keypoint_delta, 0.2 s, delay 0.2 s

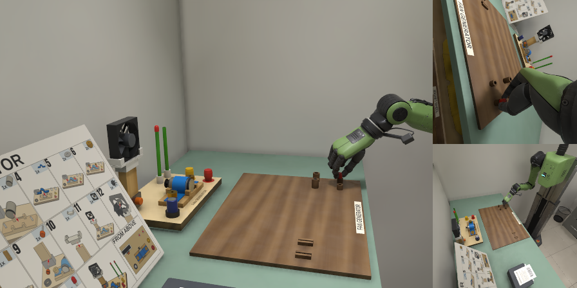R 334 391 1062, -14 91 38, -94 0 -34, 0, tips 15 36 124, 16 59 125, 7 44 72, -10 40 64. Base. Camera 428, -1 27 96, 100 3 0

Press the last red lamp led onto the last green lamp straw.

R500500500496500498504500501t502518494i503485494m500500495r500500495
